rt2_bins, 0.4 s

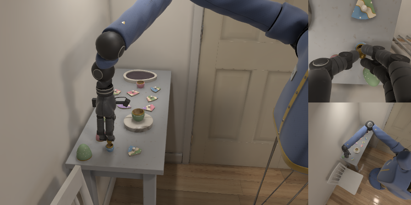R 783 121 75, 0 1 -100, -15 99 1, 2, tips 0 -12 176, 15 12 177, -15 12 177. Base. Camera 422 901 701, 20 -84 -50, -97 -24 1

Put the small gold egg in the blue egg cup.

0 128 129 110 128 128 128 255 128 128 128 128 128 128 128 128 128 128 128 128
